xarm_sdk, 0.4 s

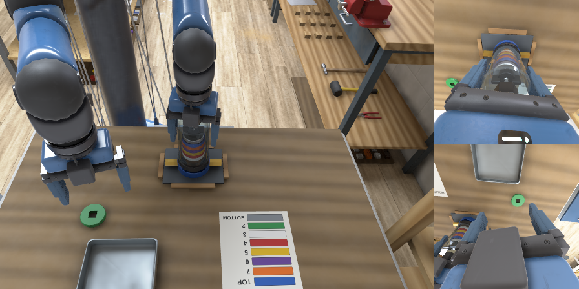R 599 -323 174, 0 0 -100, -34 -94 0, 94. L 561 -85 126, 0 0 -100, 69 72 0, 82. Base. Camera 950 -356 653, -49 43 -76, 61 79 6
right.set_servo_cartesian([598.9, -323.4, 174.1, -179.8, -0.1, -20.1])
right.set_gripper_position(850)
left.set_servo_cartesian([561.2, -85.3, 125.8, -179.8, 0.2, 136.3])
left.set_gripper_position(745)
base.move(0.0, 0.0, 0.0)

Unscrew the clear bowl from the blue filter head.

right.set_servo_cartesian([598.8, -323.4, 174.2, -179.8, -0.1, -20.1])
left.set_servo_cartesian([561.7, -85.4, 126.1, -179.7, 0.2, 85.4])
base.move(0.1, 0.0, 0.0)
